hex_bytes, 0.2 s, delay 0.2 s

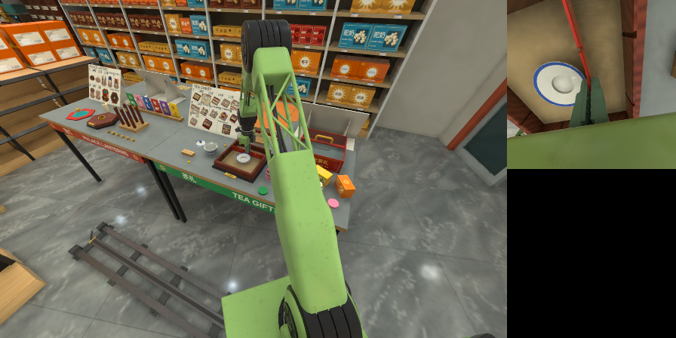R -34 714 900, 0 100 0, 47 0 88, 3. Base. Head -16 43. Camera 746, 0 69 73, 100 0 0

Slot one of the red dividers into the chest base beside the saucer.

8008008008008007F2DD8800800800800800
